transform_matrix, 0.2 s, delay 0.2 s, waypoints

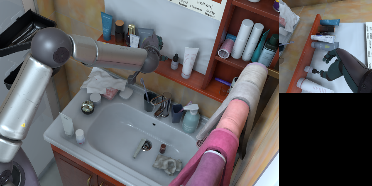R 755 164 528, 75 -4 -66, 5 100 -1, 33, tips 15 23 125, 24 70 125, 7 71 125, -10 40 66, -22 39 60. Camera 112 -543 1542, 37 47 -80, 82 -57 4
matrix: -0.657 0.049 0.752 0.755 0.027 0.999 -0.041 0.164 -0.754 -0.006 -0.657 0.528; gripper: 0.033; thumb: 0.015 0.023 0.125; index: 0.024 0.070 0.125; middle: 0.007 0.071 0.125; ring: -0.010 0.040 0.066; little: -0.022 0.039 0.060

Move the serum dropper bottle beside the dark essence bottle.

matrix: -0.646 0.069 0.760 0.763 0.043 0.998 -0.054 0.155 -0.762 -0.002 -0.647 0.520; thumb: 0.015 0.022 0.125; middle: 0.007 0.071 0.126; little: -0.021 0.039 0.060
